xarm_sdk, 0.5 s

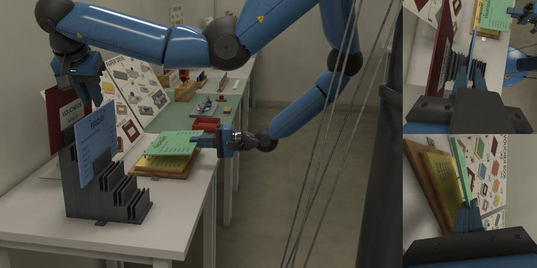R 402 -265 76, 97 -21 -9, 9 -2 100, 5. L 635 32 296, -11 -50 -86, -98 21 0, 16. Base. Camera 415 933 533, -3 -94 -34, -100 3 0
right.set_servo_cartesian([402.1, -264.5, 76.0, 95.2, 0.1, 78.0])
right.set_gripper_position(42)
left.set_servo_cartesian([635.3, 32.2, 295.5, 179.9, -30.8, -101.9])
left.set_gripper_position(149)
base.move(0.0, 0.0, 0.0)

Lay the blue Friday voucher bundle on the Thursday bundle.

right.set_servo_cartesian([415.7, -267.7, 74.7, 95.0, 0.1, 78.0])
right.set_gripper_position(4)
left.set_servo_cartesian([633.4, 22.0, 281.7, 179.8, -31.0, -102.1])
